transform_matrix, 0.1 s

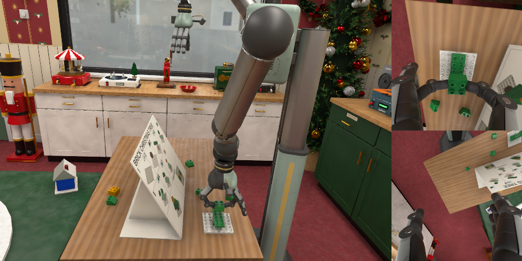R 410 -37 526, 0 0 -100, 0 100 0, 126, tips 0 -75 145, 23 74 147, 0 74 147, -23 74 147. L 131 429 69, 0 -1 -100, 96 29 0, 25, tips 0 23 128, 23 -80 145, 0 -20 130, -23 -85 142. Base. Camera 64 1167 621, 20 -91 -36, -97 -24 6
right matrix: -1.000 0.000 -0.003 0.410 0.000 1.000 -0.002 -0.037 0.003 -0.002 -1.000 0.526; gripper: 0.126; thumb: 0.000 -0.075 0.145; index: 0.023 0.074 0.147; middle: 0.000 0.074 0.147; ring: -0.023 0.074 0.147
left matrix: -0.294 0.956 0.000 0.131 0.956 0.294 -0.012 0.429 -0.012 -0.003 -1.000 0.069; gripper: 0.025; thumb: 0.000 0.023 0.128; index: 0.023 -0.080 0.145; middle: 0.000 -0.020 0.130; ring: -0.023 -0.085 0.142
base: 0.000 0.000 0.000

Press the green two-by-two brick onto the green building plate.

left matrix: -0.282 0.959 -0.003 0.130 0.959 0.282 -0.010 0.428 -0.008 -0.005 -1.000 0.055; gripper: 0.010; thumb: 0.000 0.008 0.121; index: 0.023 -0.081 0.144; middle: 0.000 0.004 0.115; ring: -0.023 -0.085 0.143
